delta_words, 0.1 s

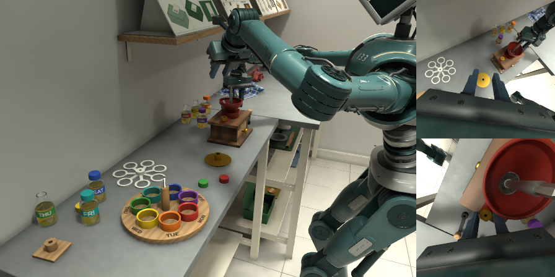R 122 432 1295, -1 100 -4, -91 -3 -41, 30. L 35 221 956, -25 75 61, 92 0 38, 31. Base. Camera 547, 0 42 91, 100 -1 0

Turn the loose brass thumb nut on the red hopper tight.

R cw 11 close 30 L right 0 B500500500
